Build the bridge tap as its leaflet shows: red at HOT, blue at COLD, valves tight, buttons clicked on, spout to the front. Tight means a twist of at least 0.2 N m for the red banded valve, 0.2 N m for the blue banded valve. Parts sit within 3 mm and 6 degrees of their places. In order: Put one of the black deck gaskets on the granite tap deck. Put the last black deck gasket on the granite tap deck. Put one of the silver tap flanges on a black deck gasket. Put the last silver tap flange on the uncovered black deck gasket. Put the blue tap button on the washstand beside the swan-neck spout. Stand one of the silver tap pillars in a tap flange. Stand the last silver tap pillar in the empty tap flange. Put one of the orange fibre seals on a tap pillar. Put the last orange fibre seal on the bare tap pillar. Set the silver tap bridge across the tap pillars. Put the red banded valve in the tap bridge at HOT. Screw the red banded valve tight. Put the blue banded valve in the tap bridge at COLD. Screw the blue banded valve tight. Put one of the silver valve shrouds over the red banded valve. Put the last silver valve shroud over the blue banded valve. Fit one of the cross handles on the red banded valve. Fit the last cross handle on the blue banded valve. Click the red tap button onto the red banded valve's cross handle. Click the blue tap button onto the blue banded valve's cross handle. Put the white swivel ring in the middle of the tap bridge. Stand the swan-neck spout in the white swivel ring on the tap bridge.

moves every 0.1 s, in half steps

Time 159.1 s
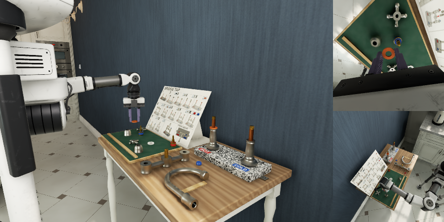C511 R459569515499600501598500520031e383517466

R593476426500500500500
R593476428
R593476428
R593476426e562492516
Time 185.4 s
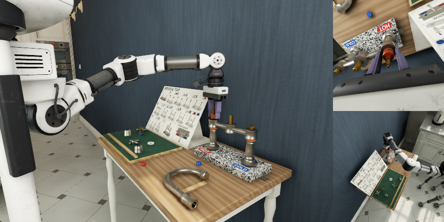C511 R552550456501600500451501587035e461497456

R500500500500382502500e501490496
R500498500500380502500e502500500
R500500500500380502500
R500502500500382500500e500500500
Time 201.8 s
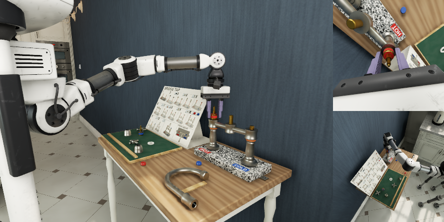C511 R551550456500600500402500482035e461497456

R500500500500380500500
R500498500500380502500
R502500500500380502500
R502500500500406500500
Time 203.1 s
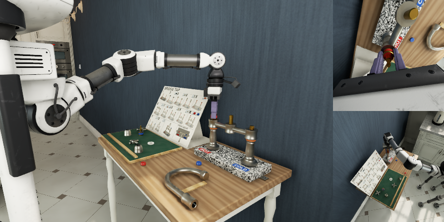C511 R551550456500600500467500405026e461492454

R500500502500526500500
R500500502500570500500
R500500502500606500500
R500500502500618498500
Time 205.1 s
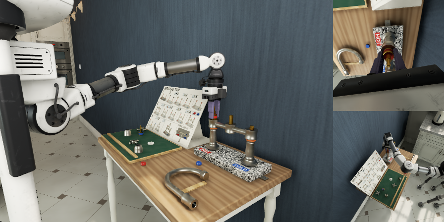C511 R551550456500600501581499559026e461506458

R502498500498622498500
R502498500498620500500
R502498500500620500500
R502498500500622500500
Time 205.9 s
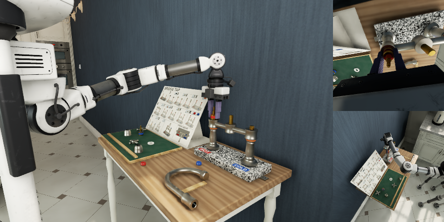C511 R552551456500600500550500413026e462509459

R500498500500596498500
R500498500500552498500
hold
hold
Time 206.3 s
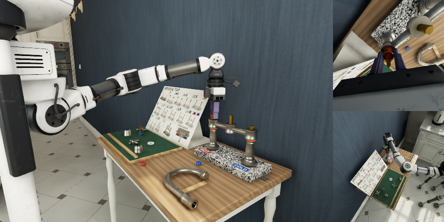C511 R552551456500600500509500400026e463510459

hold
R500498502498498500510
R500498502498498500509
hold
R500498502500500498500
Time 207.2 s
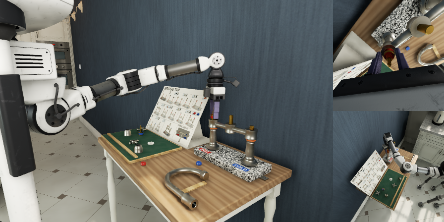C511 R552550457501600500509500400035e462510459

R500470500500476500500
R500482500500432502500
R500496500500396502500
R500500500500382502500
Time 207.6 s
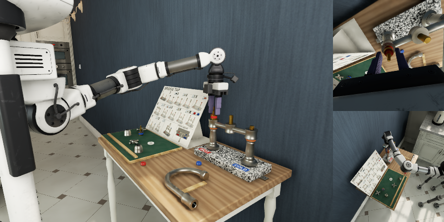C511 R552546456500600500547500412035e463507458

R500500500500382500500
R500500500500382500500
R500500500500382500500
R500500500500380500500
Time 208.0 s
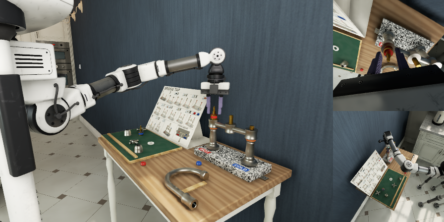C511 R552546457500600500597500475035e462505458

R500500500500380500500
R500500500500380502500
R500500500500382502500
R500500500500382500500
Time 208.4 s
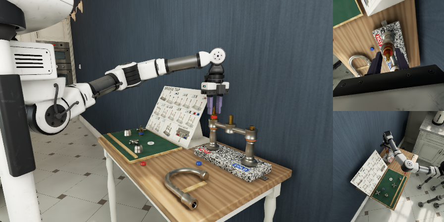C511 R552546457500600500584500555035e462503457

R500498500500382500500e498498500
R500498500500380500500
R500500500500380502500
R500500500500382500500
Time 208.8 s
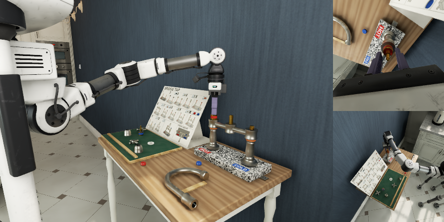C511 R552546457500600500516500599035e462502457

R500500500500382500500
R500500500500382500500
R500500500500380502500
R500500498500380502500
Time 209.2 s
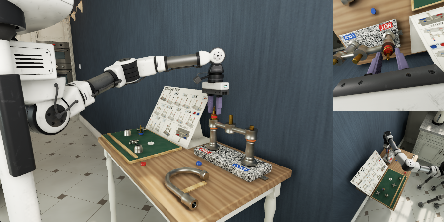C511 R551546457500600500438501579035e461499456

R500500500500382502500
R500500500500382500500
R500500500500382500500
R500500500500382500500
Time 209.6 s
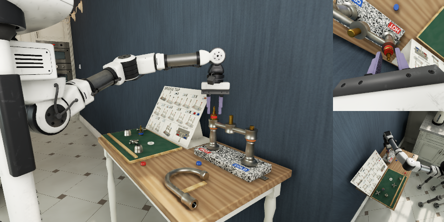C511 R551546457501600499400501508035e461496455

R500498500500382502500
R500500500500380502500e502496498
R500500500500404502500
R500500500500450500500
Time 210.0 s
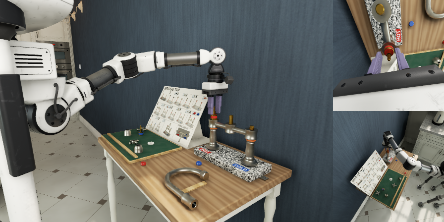C511 R551546457500600500424500435035e461495455

hold
hold
R500500500500500500465
hold
hold
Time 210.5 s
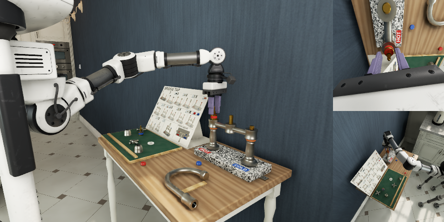C511 R551546457500600500428500430035e461494455

hold
hold
hold
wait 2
R502510502e501512504
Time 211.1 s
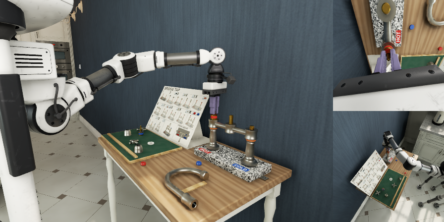C511 R551546456500600500428500431012e461494455

R502528502
R502538502500524500500
R502538502500566500500
R502534502500600500500
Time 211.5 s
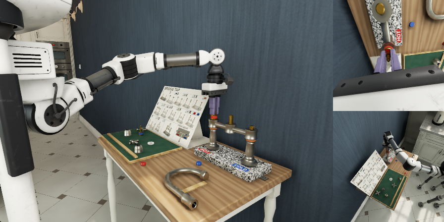C511 R551547456501600500416501445012e461496455

R502534502498614500500
R502534502498616500500
R502534502498616500500
R502534502498616500500
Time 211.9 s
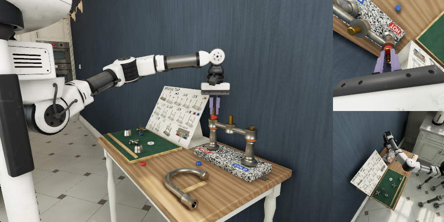C511 R551547456501600500402501521012e461499456

R502534502498616500500
R502534502498616500500
R502534502498616500500
R502534502498616500500
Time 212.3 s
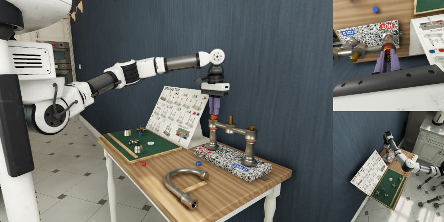C511 R551547456501600500446500584012e462502457

R502534502498616500500
R502534502498618500500
R502534502498618500500
R502534502498616500500
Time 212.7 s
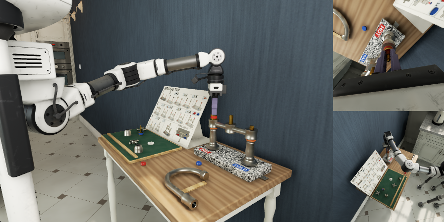C511 R551547456501600500524499597012e462504458

R502534502498616500500
R502532502498616500500
R502532502498616500500
R502532502498616500500
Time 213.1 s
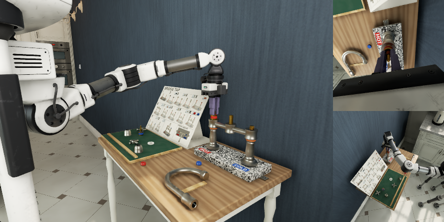C511 R551547456501600500586499551012e462506458

R502532502500616500500
R502532502500616500500
R502532502498616500500
R502532502498616500500
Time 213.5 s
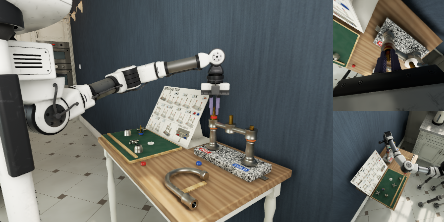C511 R551547456501600500597499474012e463507458

R502532502498616500500
R500532502498614500500
R500532502498608500500
R500532502498598500500
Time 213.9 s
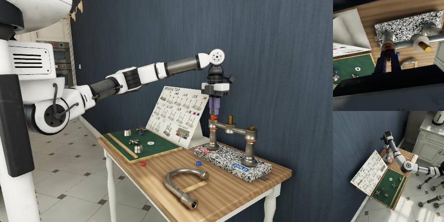C511 R551547456501600500551500414012e463509458

R502532502498586500500
R502524502498564500500
R502508502498534500500
R502500502
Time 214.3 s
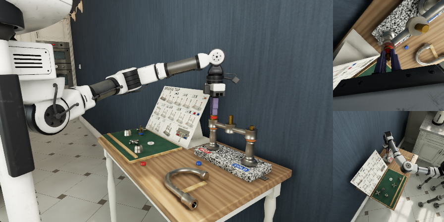C511 R551547456500600500511500401012e463509458

R504498501
hold
hold
R504498501500502498527
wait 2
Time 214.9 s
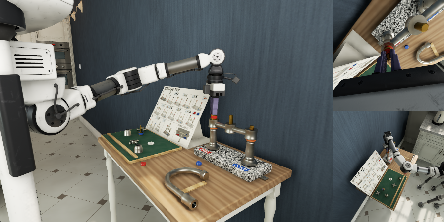C511 R551547456500600500509500400012e463509458

hold
R502500502
R500502500500500500500
R500498500
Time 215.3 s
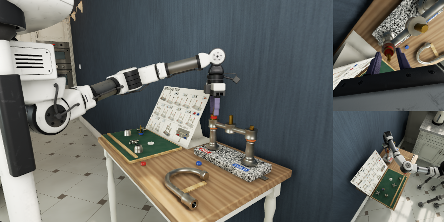C511 R552547456500600500509500400039e463509458

R500482500
R498462500
R487440505500496500500
R471434510500490500503
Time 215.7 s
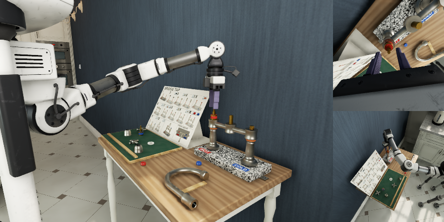C511 R550538457500600500511500401039e463505457

R446462523500482500500
R423500532500476500500e422492538
R406530542500470500500e397496545
R399538547500466500503e390498541
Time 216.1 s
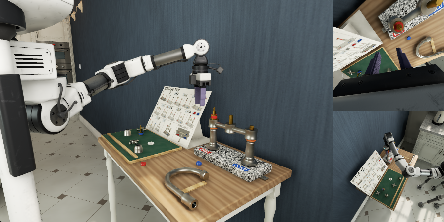C511 R534538464501600500528500404042e449502464

R398540549500464500500e393512536
R399540553498464500500e398520529
R401540555498466502500
R402542559498466502500
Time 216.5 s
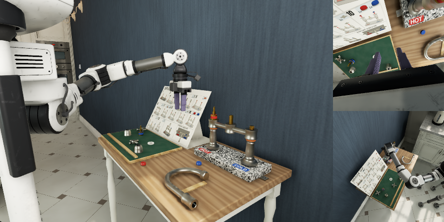C511 R514546475501600500551500414042e427505470

R404540560500466500500
R405540564500464500500
R408540568500464500500
R410540569500464502500
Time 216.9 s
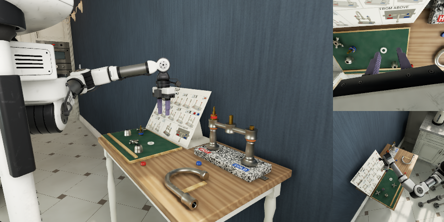C511 R495554489501600500571499429042e409509471

R412542571500466502500
R415540574500466500500
R416540578500466500500
R418540578500464500500
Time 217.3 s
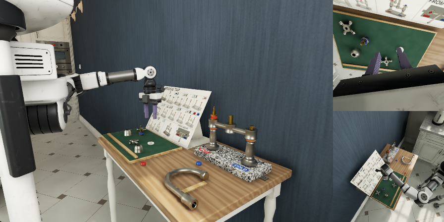C511 R478562504501600500586499448042e396514470

R423540581500466502500
R428540578500468500500
R448538557500476500500
R468536535502486500500
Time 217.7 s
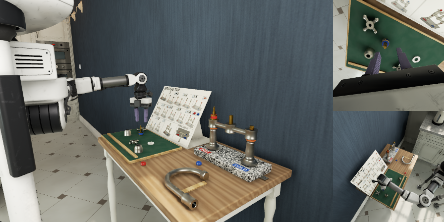C511 R466570518501600500594499466042e389518469

R489522515502494502500
hold
R500500500500500500500
hold
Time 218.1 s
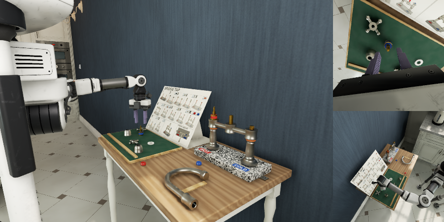C511 R465572519501600500595500468042e389519469

hold
R500518500
R498538498
R498562498
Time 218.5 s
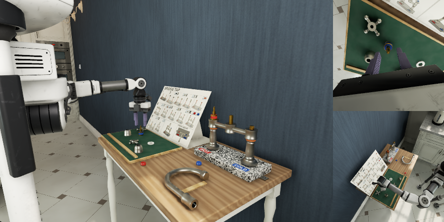C511 R465577519500600500595500467042e389521469

R500568500
R500562500
R500544502
R498524500
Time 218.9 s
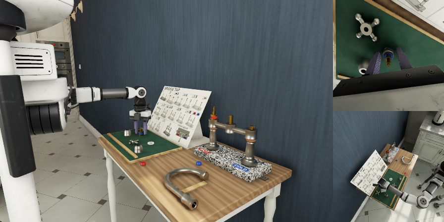C511 R465588519500600500595500467042e388527469

hold
R500500500
R500500500500498502460
R500500500498500502460
R500500500500500500460
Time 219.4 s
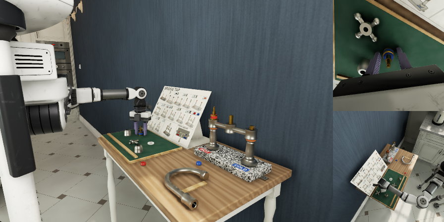C511 R465589519500600500595500468042e389527469

hold
hold
R500500500500500500469
hold
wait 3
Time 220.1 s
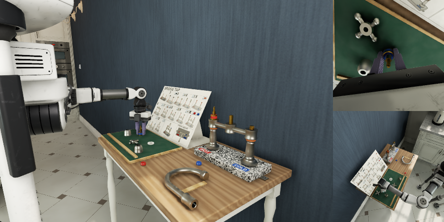C511 R465589519500600500595500468026e388527469

R507488493498496500500
R516472480500492500500
R538460457500482500500
R554456436500470500500
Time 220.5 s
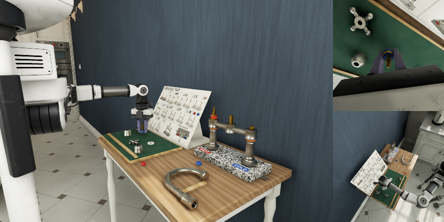C511 R469583513500600500597500477026e389525469

R568456421500464500500
R571456418500464500500
R573458418500464500500
R573460420498462500500
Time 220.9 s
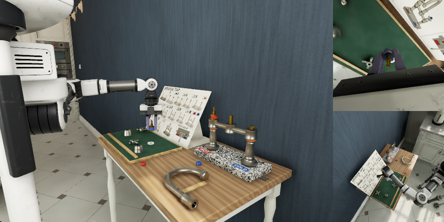C511 R484575496500600501600500502026e395519470

R574458422498462500500
R574458424500462500500e559480508
R576458423500462500500
R578460423500462500500
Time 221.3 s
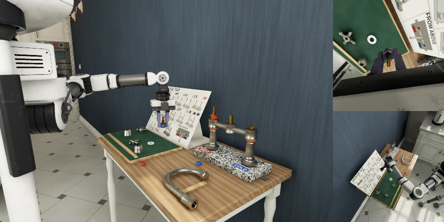C511 R499566480500600500596500529026e407515472

R579458425500462500500
R579458427500462500500
R579458429500462500500
R581458428500462500500
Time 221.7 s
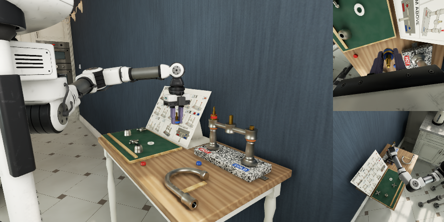C511 R514558465499600500585501553026e422508471

R581458428500462498500
R582458430500462498500
R582458432500462500500
R584458434502462500500
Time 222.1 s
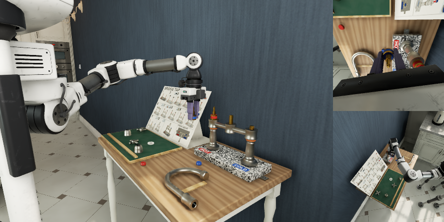C511 R531550451499600500568501574026e440502466

R586458433502462500500
R587458435500462498500
R587460435500462498500
R587460437500462500500
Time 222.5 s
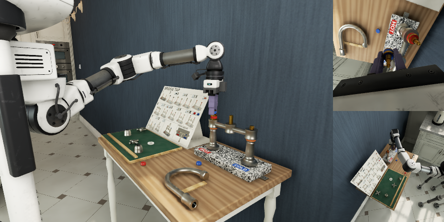C511 R548541438500600500546500589026e458496457

R589458437502464500500
R590458439502464500500
R590460441502464498500
R586470444500464498500
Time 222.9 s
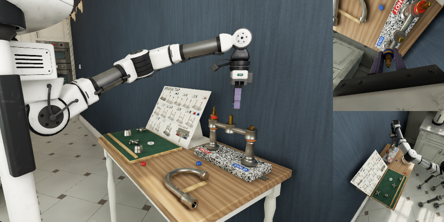C511 R566533425500600500521500598026e477493441

R574498452500468500500
R558530466500476500500
R533546483502486500500
R515546493
